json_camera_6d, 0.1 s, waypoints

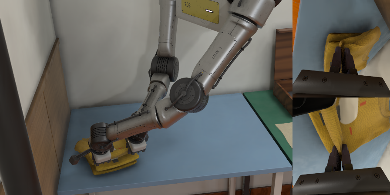R -54 192 1472, -16 55 82, -37 -80 47, 7. L -176 224 1427, -16 55 82, -38 -80 46, 7. Base. Camera 907, -7 -89 -45
{"right": {"position": [-0.054, 0.192, 1.472], "rotation": [-0.915, 0.232, -0.331, -0.372, -0.803, 0.465], "gripper": 0.007}, "left": {"position": [-0.176, 0.224, 1.427], "rotation": [-0.911, 0.236, -0.338, -0.378, -0.803, 0.460], "gripper": 0.007}, "base": [0.000, 0.000, 0.000]}

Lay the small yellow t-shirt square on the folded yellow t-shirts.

{"right": {"position": [-0.052, 0.191, 1.469], "rotation": [-0.920, 0.229, -0.319, -0.362, -0.809, 0.464], "gripper": 0.005}, "left": {"position": [-0.176, 0.222, 1.426], "rotation": [-0.919, 0.227, -0.322, -0.363, -0.807, 0.466], "gripper": 0.004}, "base": [0.000, 0.000, 0.000]}
